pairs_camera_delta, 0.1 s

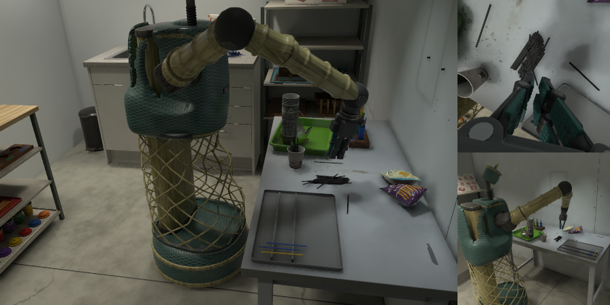R 396 2 1381, -12 83 54, 11 55 -83, 11. Base. Camera 778, -4 -89 -45

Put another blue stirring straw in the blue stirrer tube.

position x=-21 y=+31 z=-43 rotation rx=-1.0 ry=-1.0 rz=+4.9 | base forward=+0 left=+0 turn_left=+0.0
